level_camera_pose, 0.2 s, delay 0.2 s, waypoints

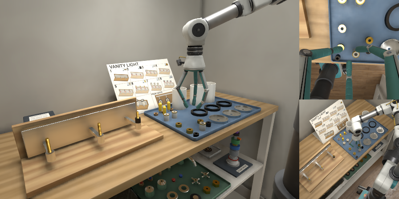R 171 253 716, 0 100 0, 99 0 14, 37, tips 0 -25 199, 21 12 199, -22 13 200. Base. Camera 369, -1 30 95, 100 3 0
R543563429500600500599500514037t500500500i500500500m500500500 B500500500

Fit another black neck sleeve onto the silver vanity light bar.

R562576435499600500599501514036t500501500i501500500m501500499
